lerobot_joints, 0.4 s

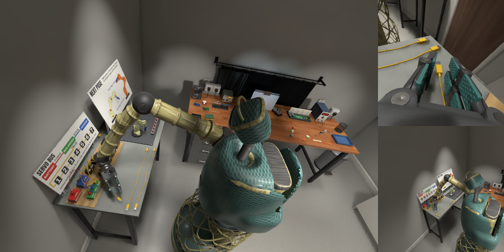R joints 118 1 10 90 44 -75 30, 678 24 37, -53 72 -44, 81 59 -1, 27. Torso joints 661. Base. Camera 402 508 1140, -10 -71 -70, -99 -1 15
{"j1.pos": 117.7, "j2.pos": 1.0, "j3.pos": 10.0, "j4.pos": 90.0, "j5.pos": 44.4, "j6.pos": -74.6, "j7.pos": 29.7, "grip.pos": 24, "t1.pos": 661.0, "forward.pos": 0.0, "left.pos": 0.0, "turn_left.pos": 0.0}

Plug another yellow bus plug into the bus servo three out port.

{"j1.pos": 118.0, "j2.pos": 0.5, "j3.pos": 10.4, "j4.pos": 90.6, "j5.pos": 44.6, "j6.pos": -73.7, "j7.pos": 29.7, "grip.pos": 24, "t1.pos": 661.0, "forward.pos": 0.1, "left.pos": 0.0, "turn_left.pos": 0.0}
